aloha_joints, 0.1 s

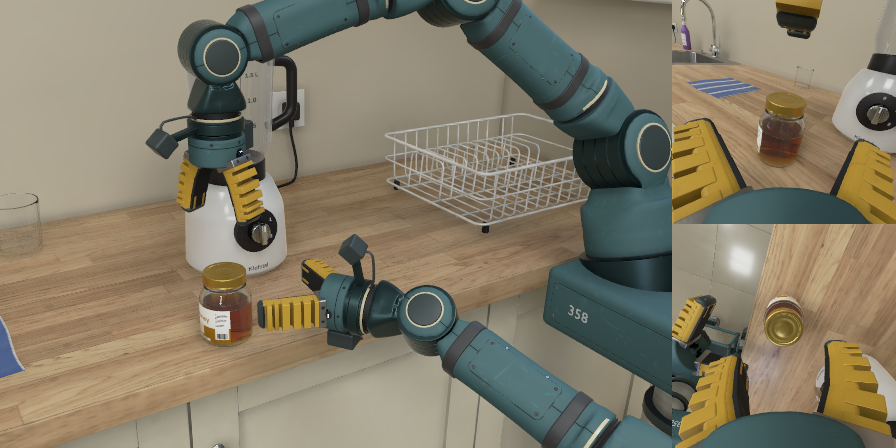R joints 3 40 -10 66 -14 72 146, 647 -331 189, 0 0 -100, 47 -88 0, 63. L joints 24 119 83 96 4 -25 49, 597 -260 90, 58 -82 -1, -82 -58 0, 87. Torso joints 125. Camera 978 467 516, -50 -78 -38, -85 53 2
[0.421, 2.071, 1.445, 1.676, 0.070, -0.438, 0.851, 1.00, 0.053, 0.690, -0.167, 1.153, -0.251, 1.250, 2.541, 0.72, 0.125]

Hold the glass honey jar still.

[0.399, 2.055, 1.433, 1.651, 0.039, -0.428, 0.902, 1.00, 0.055, 0.691, -0.168, 1.158, -0.250, 1.243, 2.548, 0.71, 0.124]
